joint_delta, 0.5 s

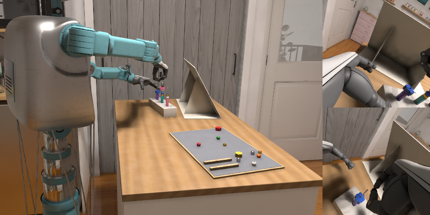R joints 85 -5 -86 52 52 -60 64, 619 86 156, -1 18 -98, 100 6 0, 2, tips 18 33 107, 19 57 109, 6 44 67. L joints 52 14 3 35 77 -68 -6, 635 193 95, -8 -92 -37, -99 4 12, 96, tips 15 12 123, 21 -106 124, 4 -106 125. Torso joints 382. Base. Camera -360 -1256 463, 57 77 -27, 81 -59 2

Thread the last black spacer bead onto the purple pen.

R499492502490500500498498t500501499i500497498m500500500 Lt500500500 B500500500
